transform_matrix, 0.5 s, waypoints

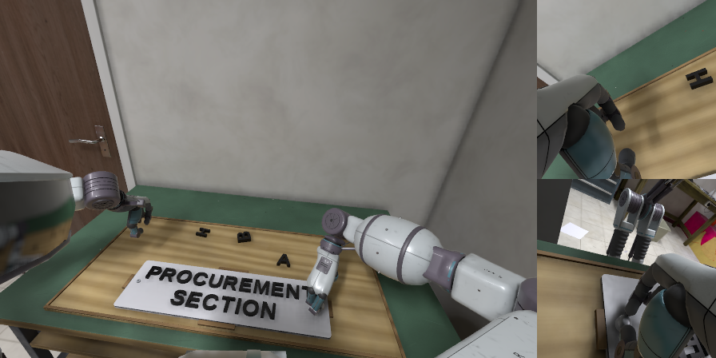R 504 -394 28, 0 0 -100, -79 61 0, 8, tips 23 37 134, 27 74 136, 9 56 79. L 723 204 116, 0 0 -100, -100 -1 0, 17, tips 24 -33 134, 25 -85 135, 9 -54 92. Base. Camera 28 -204 689, 89 -4 -46, -2 -100 5
right matrix: -0.610 -0.792 0.003 0.504 -0.792 0.610 -0.001 -0.394 -0.002 -0.003 -1.000 0.028; gripper: 0.008; thumb: 0.023 0.037 0.134; index: 0.027 0.074 0.136; middle: 0.009 0.056 0.079
left matrix: 0.010 -1.000 -0.005 0.723 -1.000 -0.011 0.004 0.204 -0.004 0.005 -1.000 0.116; gripper: 0.017; thumb: 0.024 -0.033 0.134; index: 0.025 -0.085 0.135; middle: 0.009 -0.054 0.092
base: 0.000 0.000 0.000

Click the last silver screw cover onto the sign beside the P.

right matrix: -0.723 -0.690 0.006 0.529 -0.690 0.723 -0.002 -0.380 -0.003 -0.005 -1.000 0.048; gripper: 0.010; index: 0.026 0.079 0.136; middle: 0.009 0.056 0.089
left matrix: 0.140 -0.990 -0.006 0.784 -0.990 -0.140 0.003 0.233 -0.004 0.005 -1.000 0.086; gripper: 0.013; thumb: 0.024 -0.035 0.133; index: 0.026 -0.081 0.135; middle: 0.009 -0.054 0.093
base: 0.000 0.000 0.001
